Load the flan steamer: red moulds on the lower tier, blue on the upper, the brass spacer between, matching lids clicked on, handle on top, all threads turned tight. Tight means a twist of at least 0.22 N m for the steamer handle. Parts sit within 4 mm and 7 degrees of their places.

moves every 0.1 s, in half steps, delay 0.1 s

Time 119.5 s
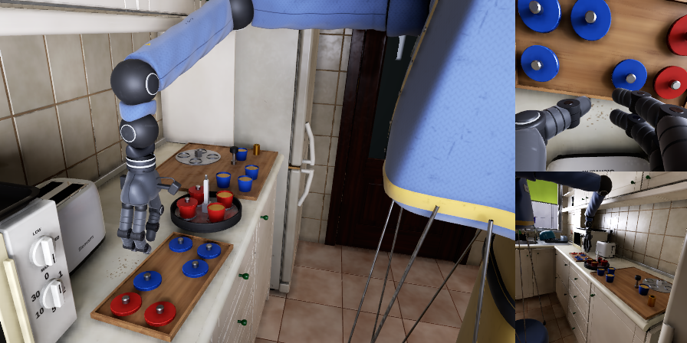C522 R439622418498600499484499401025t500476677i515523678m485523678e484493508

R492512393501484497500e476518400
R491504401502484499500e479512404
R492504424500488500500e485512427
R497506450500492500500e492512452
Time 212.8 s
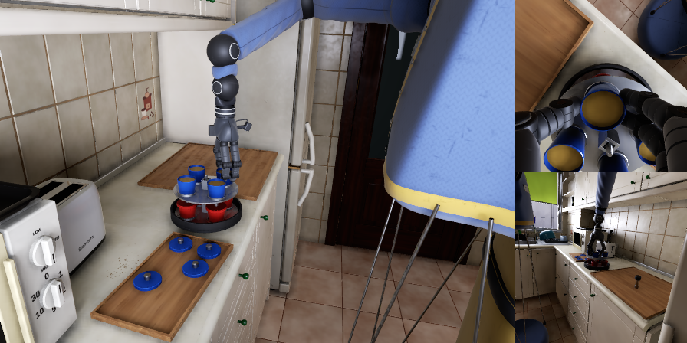C522 R480611507500600500540500408044t500466676i515532678m485533678e542483584

Rt500499500i500499500m500499500
Rt500498500i500502500m500502500
Rt500498500i500503500m500503500
Rt500497500i500504500m500504500
Rt500493500i500507500m500507500
R501498496t500494500
Ri500505500
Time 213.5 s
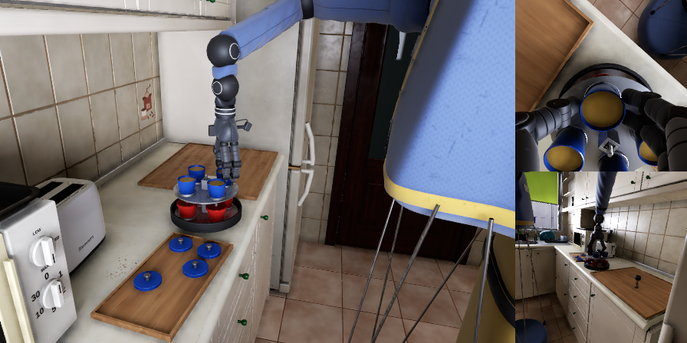C522 R480611507500600500540500408055t500460677i515537678m485538678e542483584

hold
hold
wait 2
R501488497
R501472497
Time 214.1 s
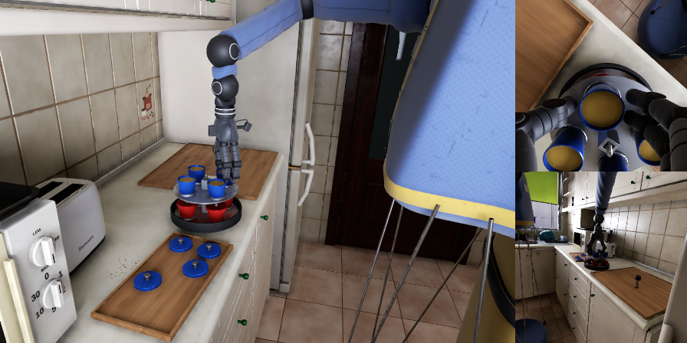C522 R480611507500600500540500408061t500458676i515541678m485541678e542483584

R496452489
R487434470500502500500
R476436445499508503500e470468476
R464458417495516504500e455486467
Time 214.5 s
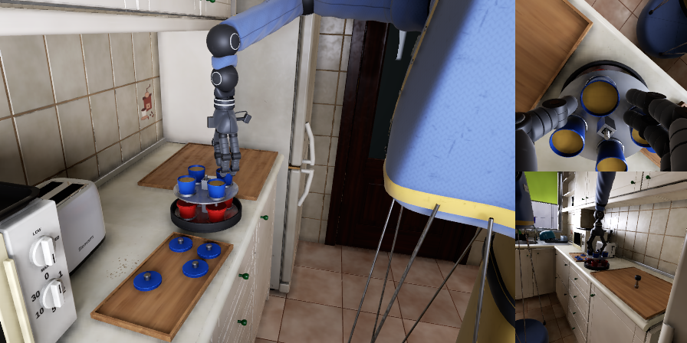C522 R478601504500600500539500408061t500458676i515541678m485541678e539477582

R457484401494522506500e444506460
R453500396494524506500e437520454
R453508396494522506500e436524450
R455510395494520506500e434526445
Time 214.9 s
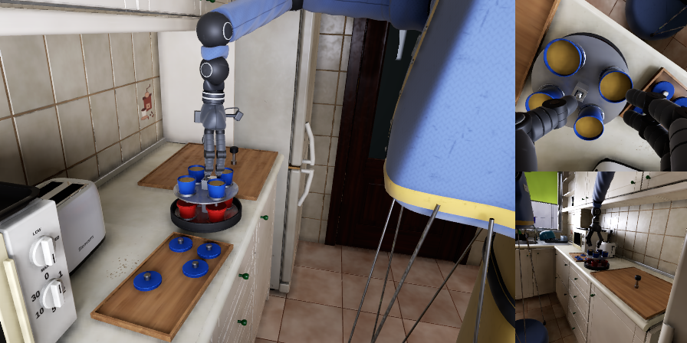C522 R469598484495600497524498403061t500458676i515541678m485541678e525479571

R457510396494520508500e438528444
R457514396494522508500e438534439
R462534403494524508500e447548447
R464554417495524510500e453560451
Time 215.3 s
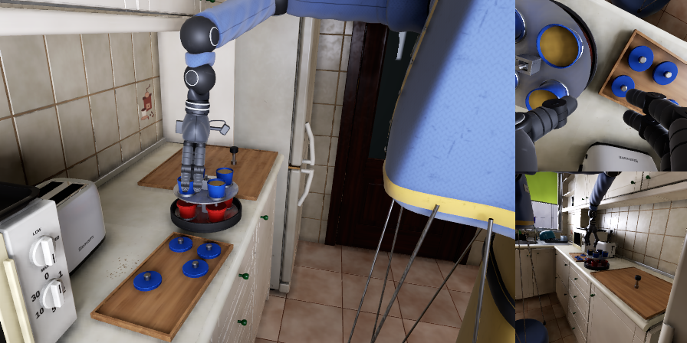C522 R460602463490599494509495401061t500458676i515541678m485541678e511485558

R477578440495524510500
R488586466495522510500e488572483
R499584485497518510500
R501558497498512507500
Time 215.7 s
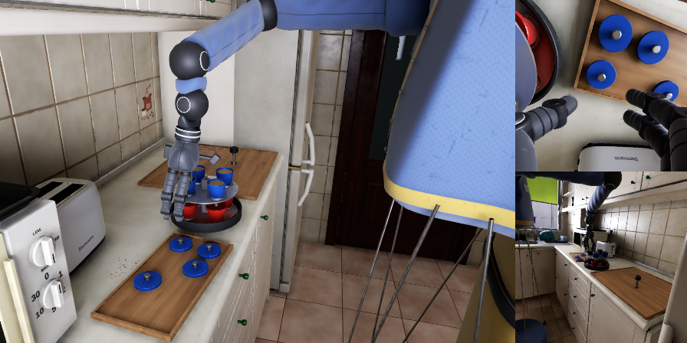C522 R454620452483598494491492401061t500458676i515541678m485541678e507499552

R502532499
R502512499499502503500
R503502497
hold
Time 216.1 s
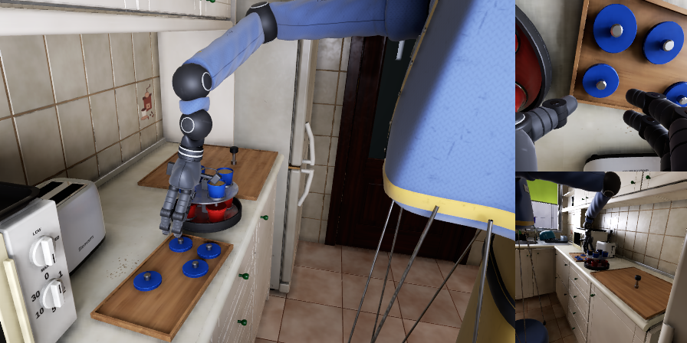C522 R454624452481598493489491401061t500458676i515541678m485541678e507502552

hold
hold
hold
R502498499
hold
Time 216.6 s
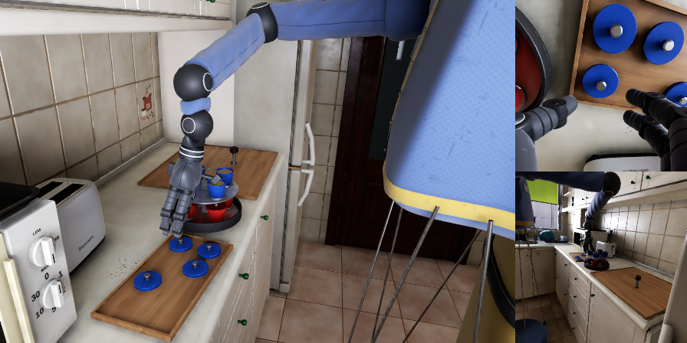C522 R455624452481598493489491401061t500458676i515541678m485541678e507503552

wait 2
Rt500508500i500492500m500492500
Rt500512500i500488500m500488500
Rt500512500i500488500m500488500
Rt500512500i500488500m500488500
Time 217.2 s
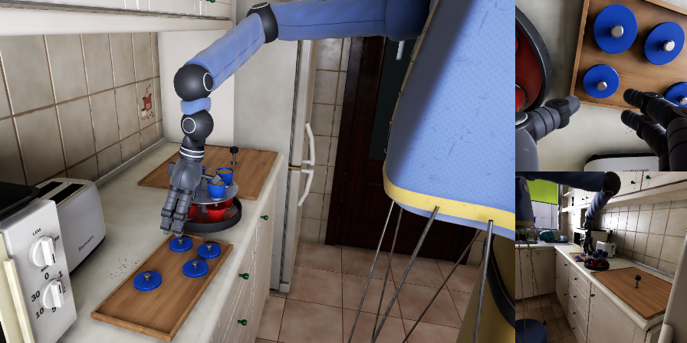C522 R455624452481598493489491401041t500468677i515531678m485531678e508503552

Rt500502500i500498500m500498500
Rt500506498i500496499m500495499
Rt500501500i500499500m500499500
Rt500506499i500496499m500496499
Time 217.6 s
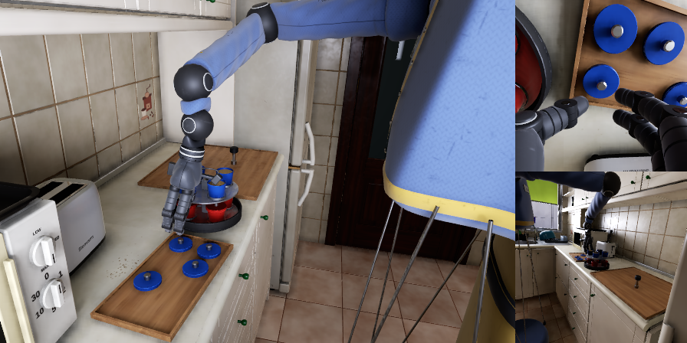C522 R455624452481598493489491401030t500474676i515526678m485526678e508503552

Rt500501501i500498500m500498500
Rt500502500i500498500m500498500
Rt500505498i500495499m500495499
Rt500501500i500500501m500500501
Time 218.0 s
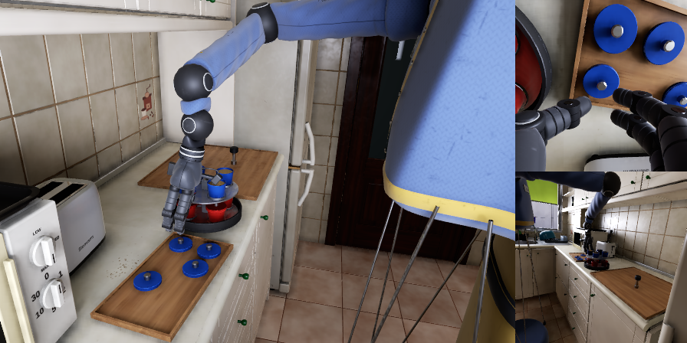C522 R455624452481598493489491401024t500477676i515523677m485523677e508503552

Rt500504499i500497499m500497499
Rt500496502i500501501m500502501
Rt500497501
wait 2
R501510496
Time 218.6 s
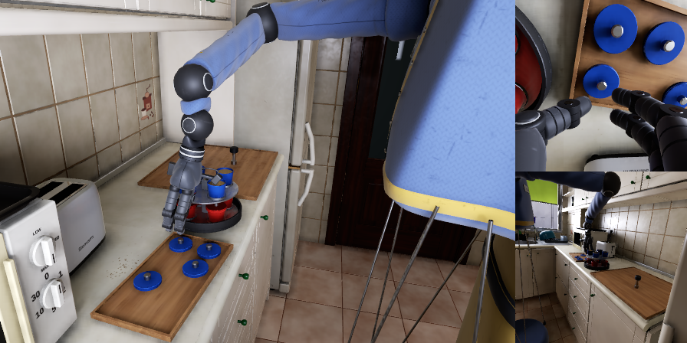C522 R455624452481598493489491401025t500476676i515523678m485523678e508503552

R502524493
R502536493
R502536495
R503532497
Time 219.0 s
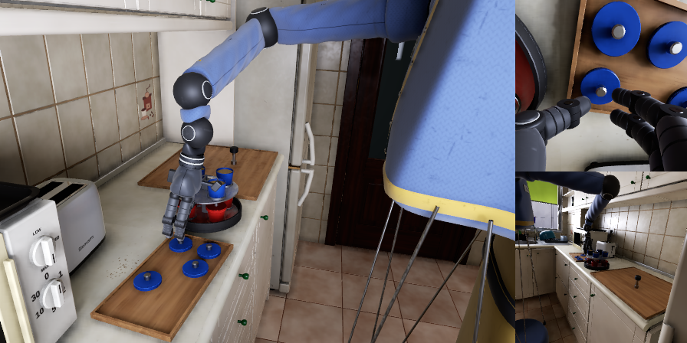C522 R455632451481598493489491401025t500476676i515523678m485523678e507508551

R501522497
Re499502496
R501504497
hold
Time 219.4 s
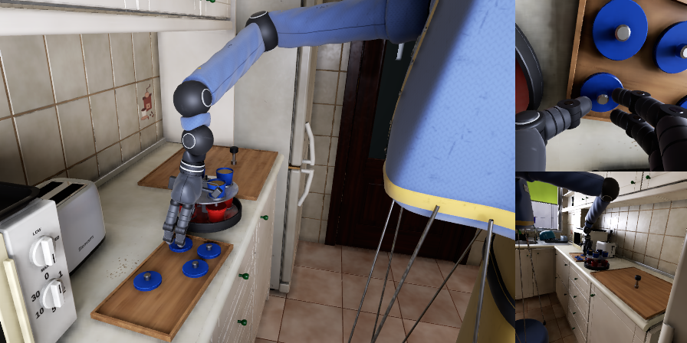C522 R455634452481598493489491401024t500477676i515523678m485523678e507508551

Rt500498501
Rt500502501i500496500m500496500
Ri500495500m500495500
Rt500503501i500495500m500495500
Rt500503501i500495500m500495500
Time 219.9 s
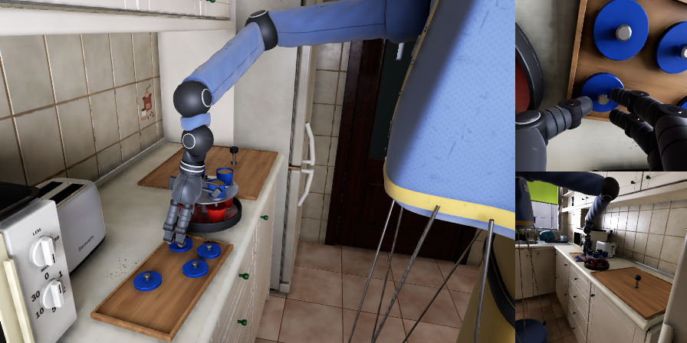C522 R455633452481598494489491401019t500478676i515519678m485520678e507508551

Rt500504501i500499500m500495500
Rt500505500m500495500
Rt500506500m500496500
Rt500506499
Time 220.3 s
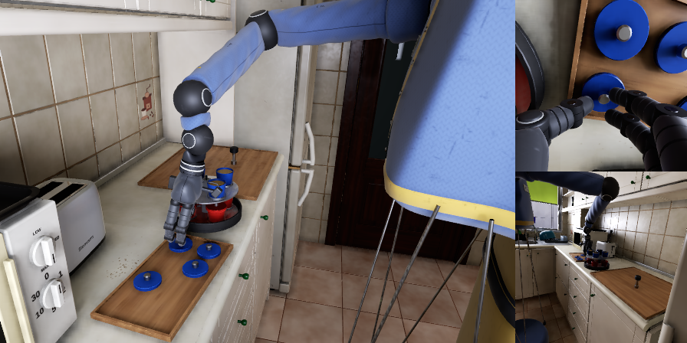C522 R455633452481598494489492401015t500480677i515520679m485514678e507508550

Rt500506499i500499499
Rt500505498i500494498m500497499
Rt500508496i500490497m500493497
Rt500512495i500487496m500490496
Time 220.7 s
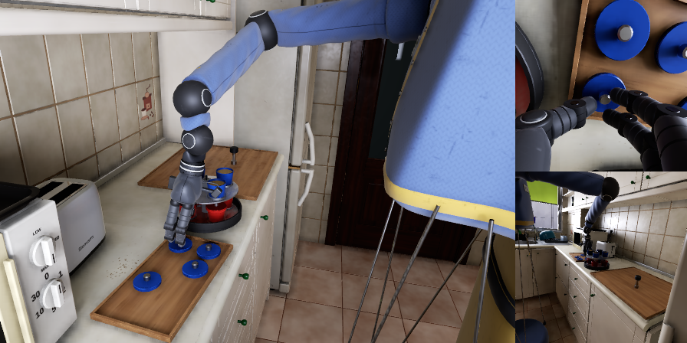C522 R455634452481598494489491401009t500485676i515519678m485512678e507508550

Rt500509496
Rt500509496
Ri500489496
hold
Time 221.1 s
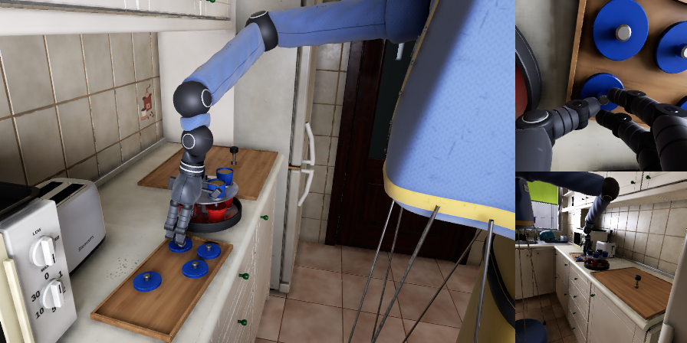C522 R455634451481598493489490401000t500487675i515517677m485503674e507509551

hold
R501486497
R501470497
R501444496t500508497i500489497
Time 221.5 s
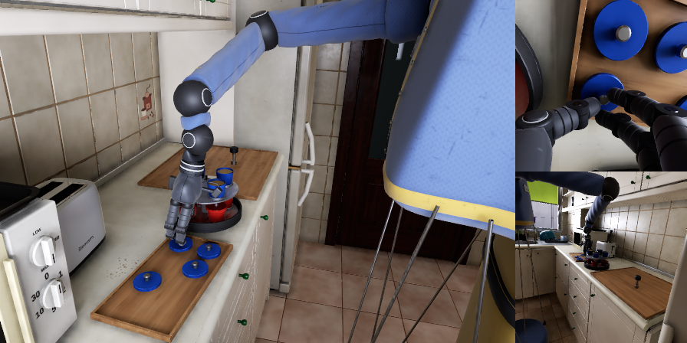C522 R455630452481598493489490401000t500488674i515517677m485503674e507507551

R501422497
R501408508t500507498e507440514
R500402519500498500500t500508497i500488496e517434524
R499410539500494500500
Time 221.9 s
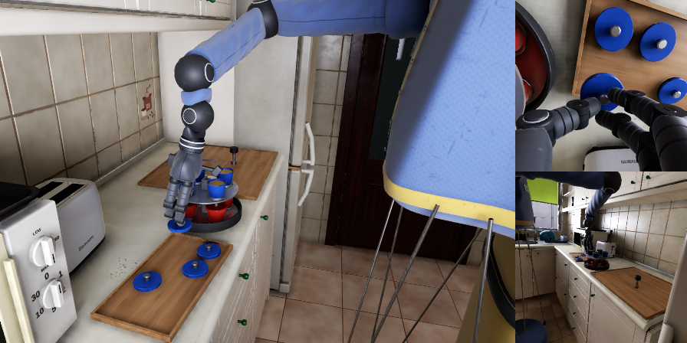C522 R455612454480598493490490401000t500488675i515517678m485503674e509495555

R501422557502492499500t500509496i500487495m500498499
R501434574502490499500e554452557
R501448582499488498500e562458563
R501460580499488498500
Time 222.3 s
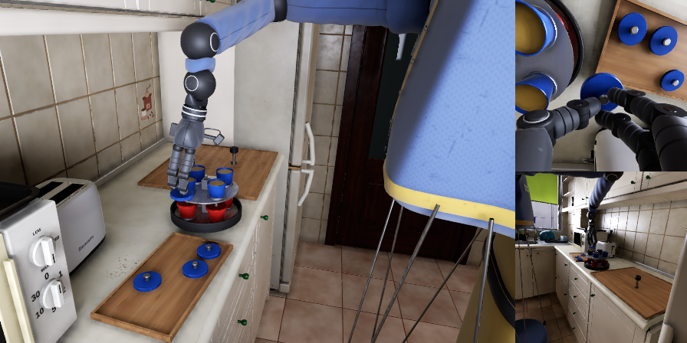C522 R455601468481598492496491400000t500488675i515517678m485503674e520485566

R498464573500490500500t500507497i500488496m500500501
R501482551502494499500t500505498i500489497m500501501
R499484532502496499500t500501500i500493498m500504502
R500490513
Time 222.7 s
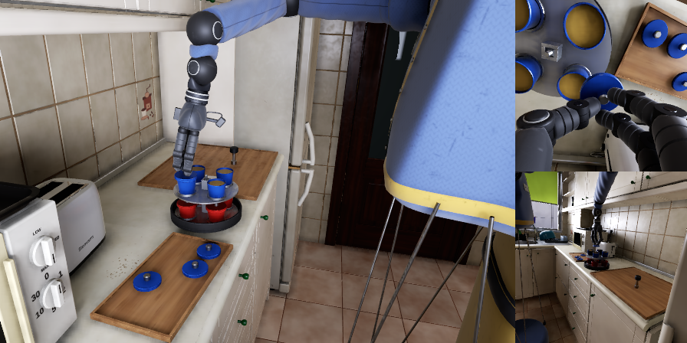C522 R454595481482598491502491400002t500487676i515517678m485505675e528481574

Rt500502499
Rt500504499m500500501
hold
R502498499
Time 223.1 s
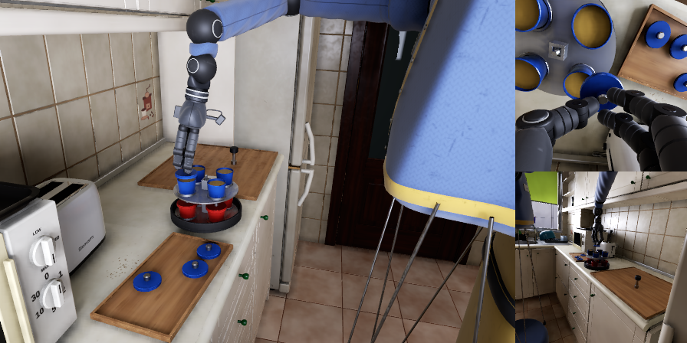C522 R455595481482598491502491400003t500486676i515516678m485506677e529481574

R500498511
R496502525
R494512538t500503499i500494498m500501500
R495522540t500502499m500502500
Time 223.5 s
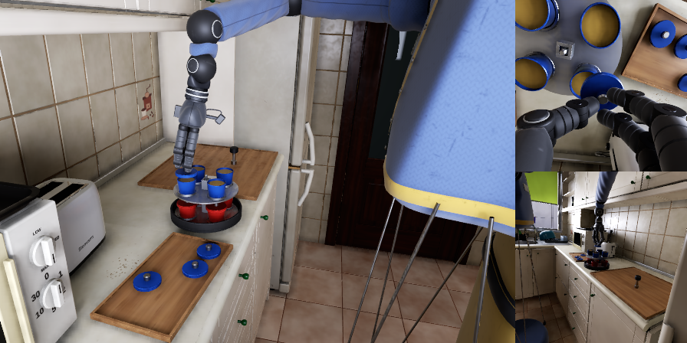C522 R454596486482598491502491400002t500486676i515516678m485506677e531482577

R499528526t500501499i500495498
R498528507501500502500t500502499
R501524497t500503499i500495499e503514503
R502516495t500505498i500494498m500499499
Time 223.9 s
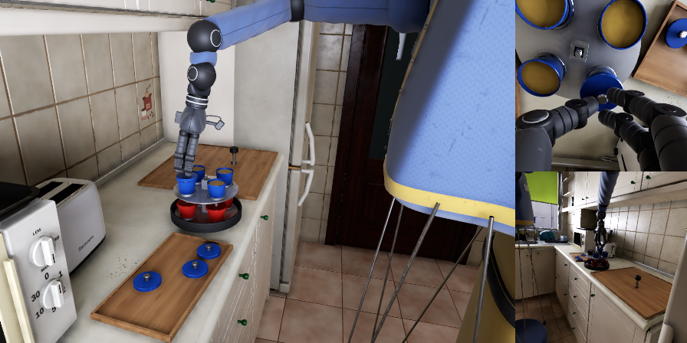C522 R453603490481598491502491400003t500486676i515516678m485507677e533486578

R503506497t500505498m500498499
R503504497t500506498i500492497m500497499
Rt500507497i500491497m500497499
Rt500508497i500489497m500496499
